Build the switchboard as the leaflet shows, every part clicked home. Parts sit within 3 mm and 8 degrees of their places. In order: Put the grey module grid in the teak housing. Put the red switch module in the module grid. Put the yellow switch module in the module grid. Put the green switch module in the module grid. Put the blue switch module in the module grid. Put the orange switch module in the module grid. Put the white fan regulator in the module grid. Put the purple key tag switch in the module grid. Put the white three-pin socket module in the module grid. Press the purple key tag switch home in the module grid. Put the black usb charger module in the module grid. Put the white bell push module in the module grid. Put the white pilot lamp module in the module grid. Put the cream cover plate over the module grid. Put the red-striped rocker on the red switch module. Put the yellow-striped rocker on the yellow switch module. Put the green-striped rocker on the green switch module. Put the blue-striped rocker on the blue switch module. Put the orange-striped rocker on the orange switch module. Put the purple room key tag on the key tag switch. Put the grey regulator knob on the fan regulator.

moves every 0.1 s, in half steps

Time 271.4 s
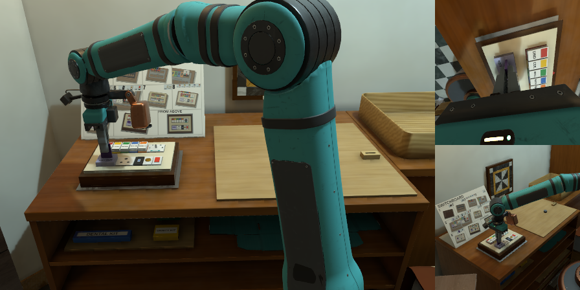C526 R423610467500600500497500600004

hold
hold
R501498497500500500514
hold
hold
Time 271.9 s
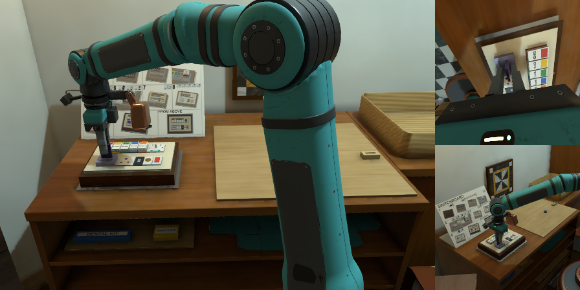C526 R423610467500600500497500600018

hold
hold
hold
hold
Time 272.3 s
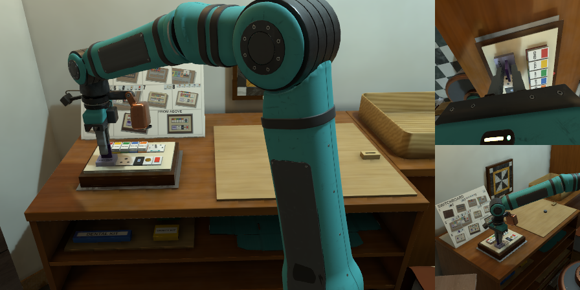C526 R423610467500600500497500600018

hold
R505470497
R513444500
R552434504
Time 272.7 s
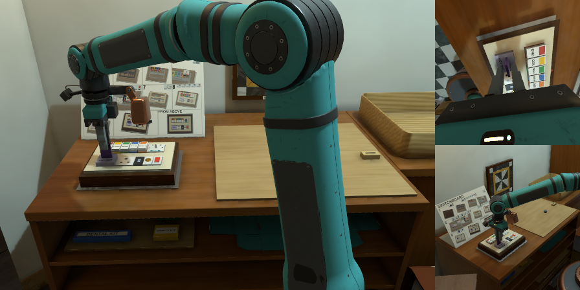C526 R424605467500600500497500600018

R593446508500500500526
R628468513
R642482514
R644492513
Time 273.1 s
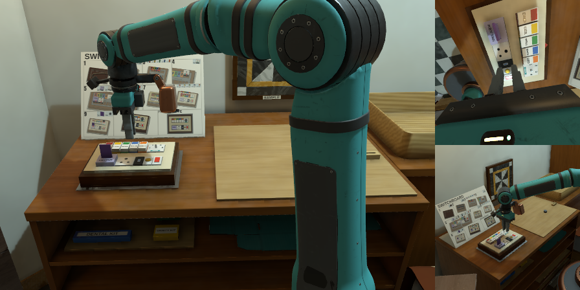C526 R444600470500600500497500600018

R644496513
R646496514
R646498514
R646498514
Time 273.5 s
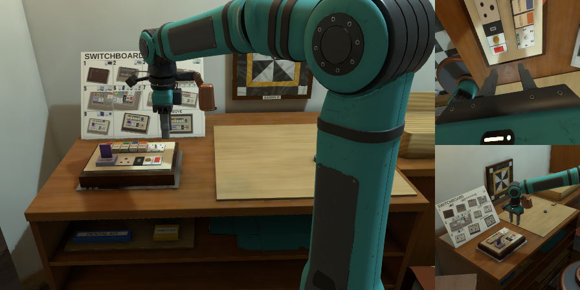C526 R468600472499600500496500600044

R646498514
R645498515
R646498514
R645498515
